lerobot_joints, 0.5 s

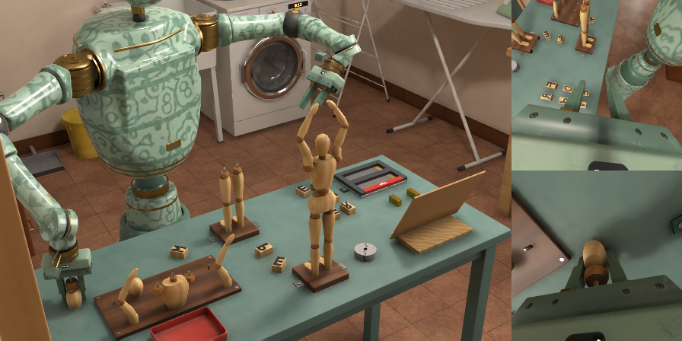R joints 88 79 -123 89 -107 57 -146, 359 -530 19, 1 0 -100, -61 -79 0, 35. L joints 92 65 -88 89 162 -97 124, 456 281 276, -15 -69 -71, -97 25 -3, 41. Torso joints 364. Base. Camera 1588 -1140 1049, -61 63 -48, 74 67 -4
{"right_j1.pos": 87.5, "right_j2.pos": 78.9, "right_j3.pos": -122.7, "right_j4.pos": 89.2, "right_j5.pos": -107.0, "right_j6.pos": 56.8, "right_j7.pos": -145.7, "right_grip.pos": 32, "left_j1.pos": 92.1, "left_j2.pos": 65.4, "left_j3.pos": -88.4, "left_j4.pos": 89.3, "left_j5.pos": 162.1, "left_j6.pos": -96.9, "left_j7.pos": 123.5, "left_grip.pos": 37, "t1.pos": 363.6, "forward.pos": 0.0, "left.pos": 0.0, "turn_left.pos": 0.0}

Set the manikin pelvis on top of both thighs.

{"right_j1.pos": 93.0, "right_j2.pos": 83.5, "right_j3.pos": -120.3, "right_j4.pos": 96.0, "right_j5.pos": -112.9, "right_j6.pos": 66.4, "right_j7.pos": -145.4, "right_grip.pos": 19, "left_j1.pos": 92.0, "left_j2.pos": 65.4, "left_j3.pos": -88.4, "left_j4.pos": 89.3, "left_j5.pos": 162.1, "left_j6.pos": -96.9, "left_j7.pos": 123.5, "left_grip.pos": 37, "t1.pos": 363.7, "forward.pos": 0.0, "left.pos": -0.1, "turn_left.pos": 0.0}
